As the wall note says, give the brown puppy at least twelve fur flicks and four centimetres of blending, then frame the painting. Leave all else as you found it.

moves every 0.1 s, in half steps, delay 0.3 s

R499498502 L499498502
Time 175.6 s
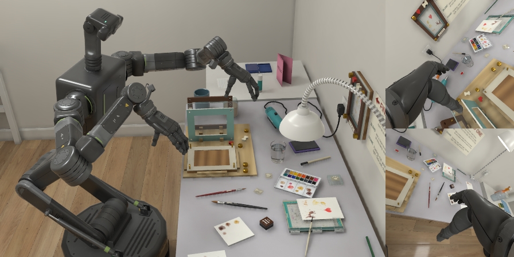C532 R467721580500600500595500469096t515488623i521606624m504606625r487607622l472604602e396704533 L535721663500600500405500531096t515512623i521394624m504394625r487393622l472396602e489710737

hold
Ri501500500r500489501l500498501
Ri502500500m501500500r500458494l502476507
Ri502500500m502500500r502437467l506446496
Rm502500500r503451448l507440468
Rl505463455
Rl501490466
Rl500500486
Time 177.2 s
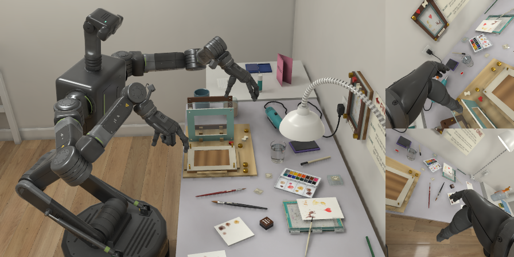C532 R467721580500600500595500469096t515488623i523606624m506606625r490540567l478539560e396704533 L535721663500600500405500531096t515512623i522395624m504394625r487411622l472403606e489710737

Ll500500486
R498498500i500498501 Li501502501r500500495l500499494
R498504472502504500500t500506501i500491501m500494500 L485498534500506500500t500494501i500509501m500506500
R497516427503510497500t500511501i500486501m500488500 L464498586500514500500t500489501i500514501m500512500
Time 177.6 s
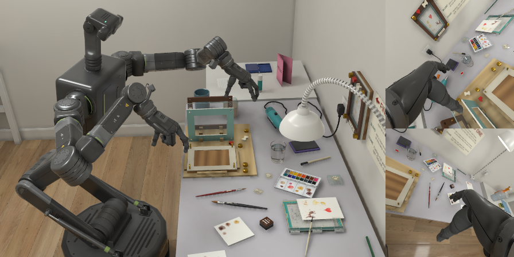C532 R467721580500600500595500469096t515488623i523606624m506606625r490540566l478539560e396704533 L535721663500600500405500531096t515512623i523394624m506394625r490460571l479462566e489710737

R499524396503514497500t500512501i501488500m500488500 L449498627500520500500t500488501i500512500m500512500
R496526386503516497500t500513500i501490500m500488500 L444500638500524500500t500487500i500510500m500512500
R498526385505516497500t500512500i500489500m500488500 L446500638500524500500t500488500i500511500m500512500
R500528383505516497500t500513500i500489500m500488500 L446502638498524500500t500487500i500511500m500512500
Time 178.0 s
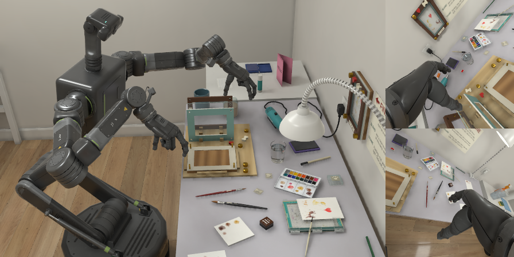C532 R467722576500600501595500468094t515492624i523598626m506603625r490540566l478539560e390705532 L533721668500600500406500533094t515508624i523401626m506398625r490460567l479461560e487711745

R500528385505516497500t500512500i500489500m500488500 L443500634498524500500t500488500i500511500m500512500
R498528385503516497500t500511500i500488500m500488500 L438502631498524500500t500489500i500512500m500512500e363462620
R497526390503516497500t500510500i500487500m500488500 L432502622498524499500t500490500i500513500m500512500
R497524398503514497500t500509500i500494500m500488500 L429502609495524495500t500491500i500506500m500511500
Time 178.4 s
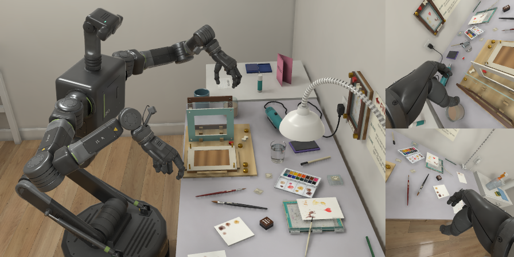C532 R467729550503600505590500456058t515510624i524581626m506584625r490540566l478539560e374706531 L521721699501600500413501550058t515490624i523419626m506416625r490460566l479461560e471714772

R497522408503514497500t500509500i500495500m500495500 L422502600492526492500t500492500i500505500m500505500e315410561
R499520422503512497500t500503500m500496500 L412504598488528491500t500497500m500504500e309432536
R499514441501508498500t500504500 L400508599483528488500t500499500m500501500e312470513
R501508467500504498500t500505499i499496499m500496499r500500499l501500499 L389512597480530484500t501491497i500506498m500506498r500499499l500500499e320504494
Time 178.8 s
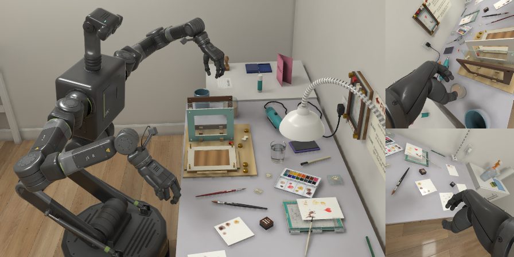C532 R467734529505600508585500447033t515521624i524568626m506571626r490540566l478539560e367706531 L510722722502600498422503563033t515479624i524432626m506429625r490460566l479461560e439702795

Rt500502500i500500499m500499500r500500499 L389510589480530484500t500498500i500500499m500501500r500499500l501500500e346534484
Rr499500500 L407510571483526488500i500498500
Rr500500501 L436508550488520493500i500497501
Ri500500501 L469506526
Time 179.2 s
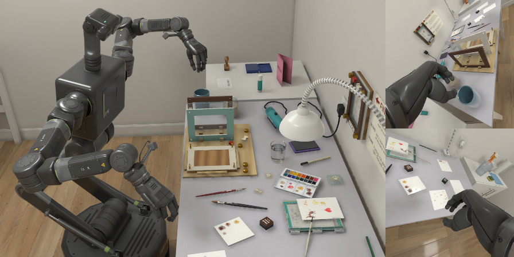C532 R466738514507599510581500441020t515529624i524564626m506564625r490540566l479539560e367707531 L488724744511598485439518577021t515472624i524436625m506435625r490460566l479461560e400693800

L492502508500504500500
hold
hold
hold
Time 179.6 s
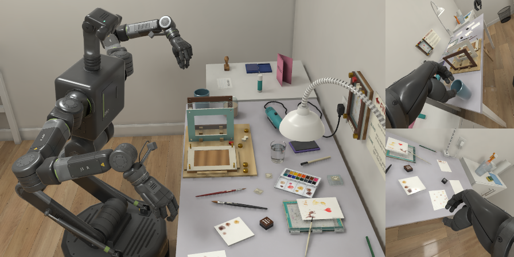C532 R466738514507599509581500441021t515529624i524565625m506564625r490540566l479539559e366707531 L474725755515595474452530582022t515472624i524435625m506435625r490459566l479461560e383700797

hold
R502498500
R502496500
hold
hold
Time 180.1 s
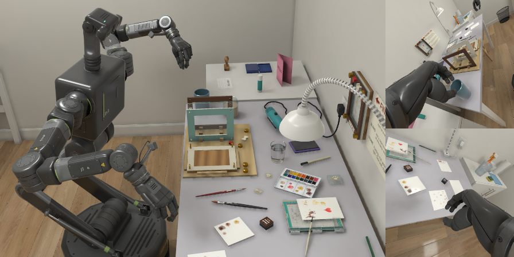C532 R466738514507599509581500441020t515529624i524564626m506564625r490540566l479539559e366707531 L474725755515596475452529583022t515472624i524435625m506435625r490459566l479461560e383700797

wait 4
B503499503
B513495512
R504502499 B527490524
B540486536
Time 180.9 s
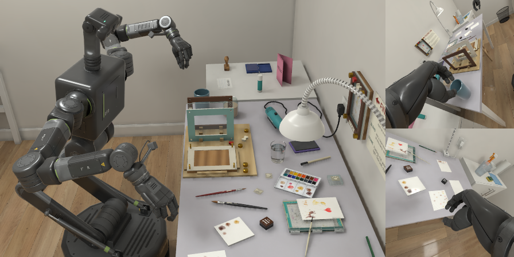C532 R466737514507599509581500441020t515529624i524564626m506564625r490540566l479539559e367707531 L474725755515596475452529583022t515472624i524435625m506435625r490459566l479461560e383700797

L512500491500500502500 B549483545
B556481551
B558481553
B555482550
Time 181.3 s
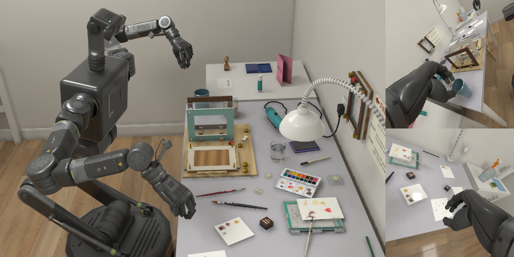C532 R484737514507599510584499446020t515529624i524564626m506564625r490540566l479539559e385707524 L476725755517595476447530579022t515472624i524435625m506435625r490459566l479461560e385700791

B549484545
B539487536
B527491525
B513495512
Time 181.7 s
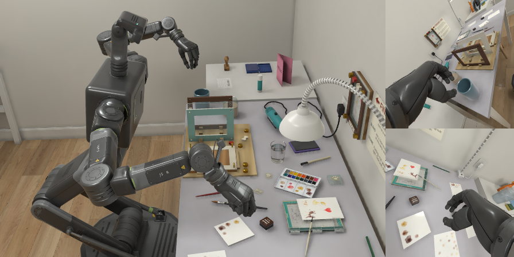C532 R528738516505599511592500460020t515529624i524564626m506564625r490540566l479539559e426707513 L484725754520596479435529571022t515472624i524435625m506435625r490459566l479461560e386700776

hold
hold
hold
hold
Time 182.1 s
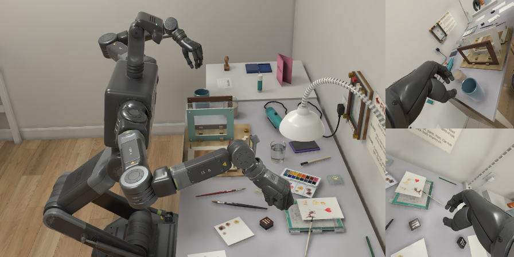C532 R551738521503599511594500467020t515529624i524564626m506564625r490540566l479539559e449707509 L489725754521596480430529565022t515472624i524435625m506435625r490459566l479461560e388701768

hold
hold
hold
hold
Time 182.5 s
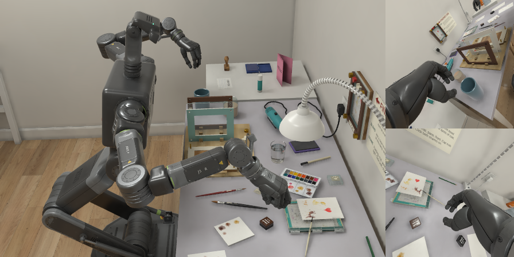C532 R549737521504599511594500467020t515529624i524564626m506564625r490540566l479539559e449707509 L487725755522596480430530565022t515472624i524435625m506435625r490459566l479461560e388700768

R529528500
R559558499
R576576499
R576572499
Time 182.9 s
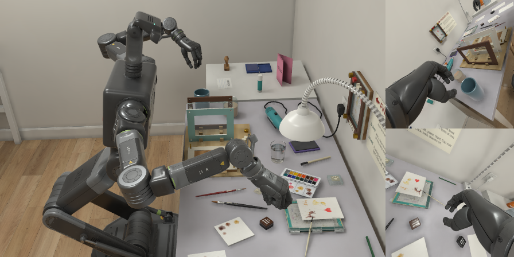C532 R549738521504599511594500467020t515529624i524564626m506564625r490540566l479539559e449707509 L487725754522596480430529565022t515472624i524435625m506435625r490459566l479461560e389700768

R574572499
R569568498
R559558499
R545542498
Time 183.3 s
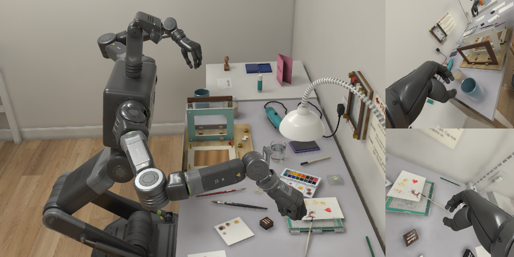C532 R563751521504599512594500467020t515529624i524564626m506564625r490540566l479539559e460713513 L487725754522596480430529565022t515472624i524435625m506435625r490459566l479461560e389700768

R524522499
R508506500
R500500500
hold
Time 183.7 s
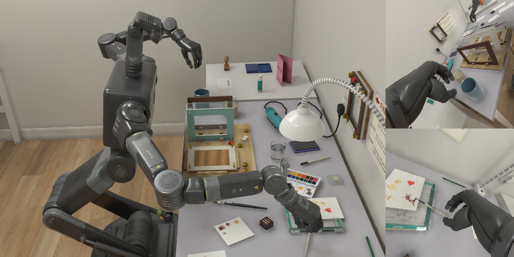C532 R575763520504599511594500467020t515529624i524564626m506564625r490540566l479539559e472719519 L487725754522596480430529565022t515472624i524435625m506435625r490459566l479461560e389700768

hold
hold
hold
R500498498
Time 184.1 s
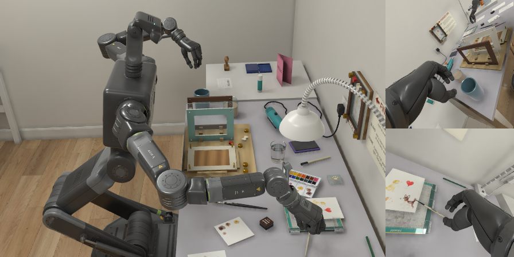C532 R576764520504599511594500467020t515529624i524564626m506564625r490540566l479539559e473720519 L487725754522596480430529565022t515472624i524435625m506435625r490459566l479461560e389700768

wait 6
R504532501
R507562503498502500500
R505562503
R502534500
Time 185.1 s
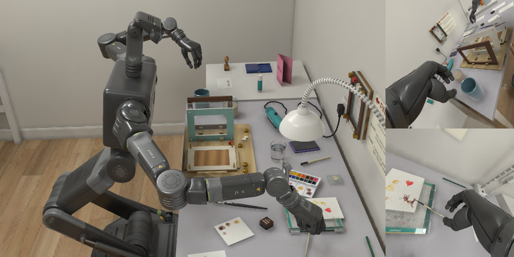C532 R576764520504599511594500467020t515529624i524564626m506564625r490540566l479539559e473720519 L487725754522596480430529565022t515472624i524435625m506435625r490459566l479461560e389700768

R500514500500500500500
hold
R500498500
Rt500503500i500496500m500497500
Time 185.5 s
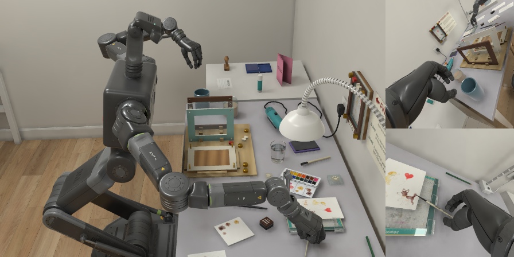C532 R577775520504599510594500466020t515529624i524564626m506564625r490540566l479539559e474724521 L488725754521596480430529565022t515472624i524435625m506435625r490459566l479461560e389700768

Rt500505500i500494500m500495500
Rt500505500i500493500m500495500
Rt500505500i500493500m500494500
Rt500505500i500493500m500494500
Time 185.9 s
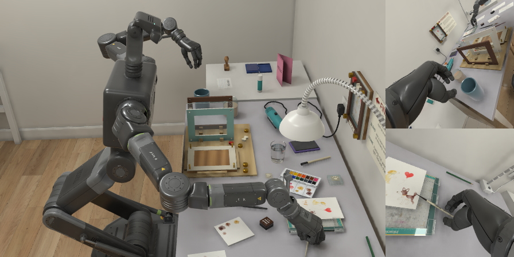C532 R577775520504599510594500466017t515530625i524562626m506563626r490540566l479539559e474724521 L487725754522596480430529565022t515472624i524435625m506435625r490459566l479461560e389700768

Rt500505500i500493500m500494500
Rt500503500i500496499m500494500
Rt500502499m500500499r500500499
R500498500
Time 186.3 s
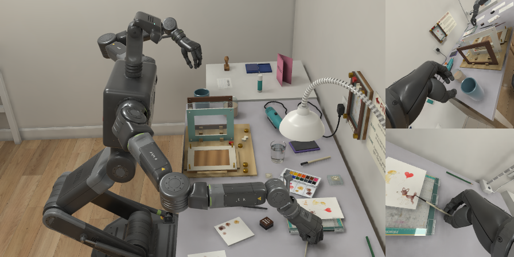C532 R577775520504599510594500466004t515536625i524554626m506555626r490540566l479539559e474724521 L487725754522596480430529565022t515472624i524435625m506435625r490459566l479461560e389700768

R500490500r500500498l500500499e501490498
R500478500i499499499m500499499
R500456500
R500442502
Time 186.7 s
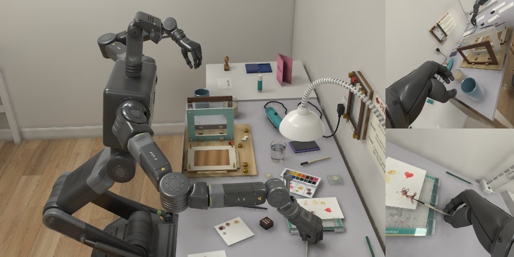C532 R577775520504599510594500466003t515536625i524553626m506555625r490540566l479539559e474724521 L487725754522596480430529565022t515472624i524435625m506435625r490459566l479461560e389700768

R500442500
R500456500
R500474500
hold
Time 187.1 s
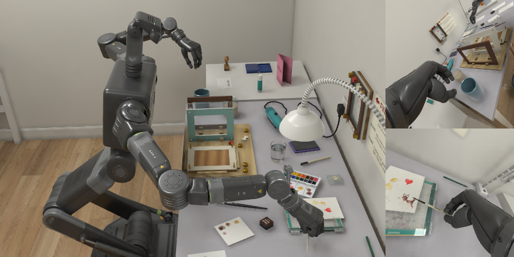C532 R577768520504599510594500466003t515536625i524553625m506555625r490540565l479539558e474720520 L487725754522596480430529565022t515472624i524435625m506435625r490459566l479461560e389700768

hold
hold
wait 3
R499460523494498501500
R497424550488494501500
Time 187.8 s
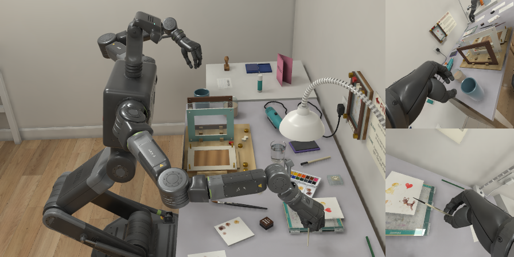C532 R577762520504599510594500466003t515536625i524553625m506555625r490540565l479539558e474719520 L487725754522596480430529565022t515472624i524435625m506435625r490459566l479461560e389700768

R495426587480490501500
R494454614472488502500e526484515
R493472629467488501500e541488525
R494474627467488501500e549492534
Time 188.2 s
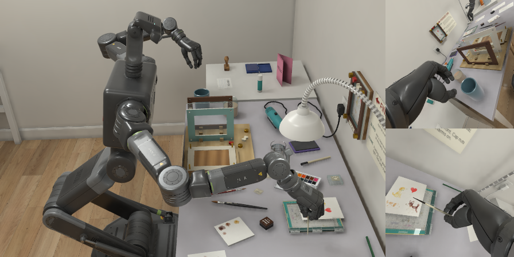C532 R577754524503600507595499468003t515536625i524553625m506555625r490540565l479539558e475716520 L487725754522596480430529565022t515472624i524435625m506435625r490459566l479461560e389700768

R493474629467486501500e560494546
R493474629468486503500e566492557
R493474629468486503500e569488566
R492476627470486503500e569484576
